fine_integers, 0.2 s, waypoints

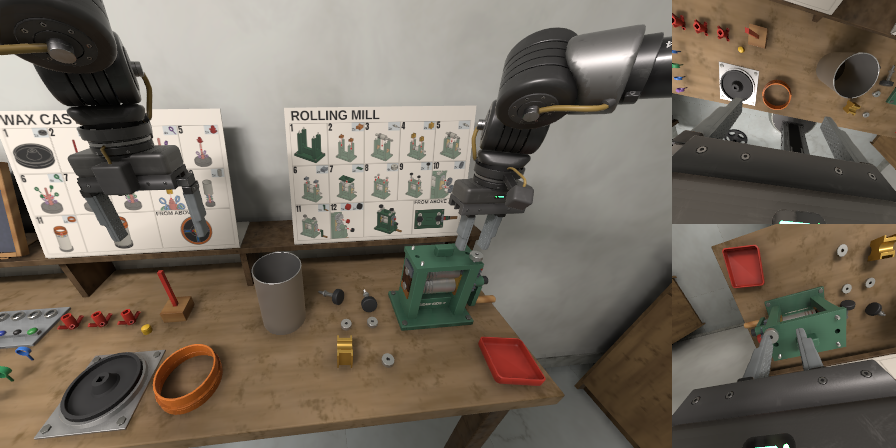R 502 -305 220, 0 0 -100, 2 100 0, 34. L 486 227 293, 0 0 -100, 0 -100 0, 110. Base. Camera 140 -9 498, 85 -8 -52, -10 -100 0
50237,-30544,22032,-337,-31395,-70,3416,48584,22680,29263,31415,3,-3,11000,0,0,0

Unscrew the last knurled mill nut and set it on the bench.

50617,-31981,21815,-6590,-30698,61,3416,48618,22658,29276,31412,9,-6,11000,-13,0,8
